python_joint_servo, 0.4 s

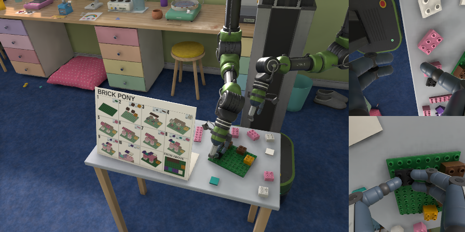R joints -10 -1 90 -23 -56 -142, 515 -178 25, 0 0 -100, -94 35 1, 14, tips 0 -17 130, 12 14 131, -12 15 131. L joints -61 -12 109 -29 -69 -130, 298 -62 68, 0 0 -100, 97 -25 0, 42, tips 0 30 129, 12 -29 130, -12 -29 131. Torso joints 643. Base. Camera 1244 -96 848, -72 -26 -65, -30 95 -5
right.servo_j([-0.179, -0.013, 1.574, -0.402, -0.978, -2.480])
right.gripper.move(0.014)
right.move_thumb(0.000, -0.017, 0.130)
right.move_index(0.012, 0.014, 0.131)
right.move_middle(-0.012, 0.015, 0.131)
left.servo_j([-1.059, -0.209, 1.894, -0.514, -1.204, -2.271])
left.gripper.move(0.042)
left.move_thumb(0.000, 0.030, 0.129)
left.move_index(0.012, -0.029, 0.130)
left.move_middle(-0.012, -0.029, 0.131)
torso.move(0.643)
base.move(0.000, 0.000, 0.000)

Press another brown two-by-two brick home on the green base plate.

right.servo_j([-0.177, -0.015, 1.550, -0.397, -0.949, -2.478])
right.gripper.move(0.000)
right.move_thumb(0.000, -0.010, 0.126)
right.move_index(0.012, 0.008, 0.127)
right.move_middle(-0.012, 0.011, 0.130)
left.gripper.move(0.043)
left.move_index(0.012, -0.030, 0.130)
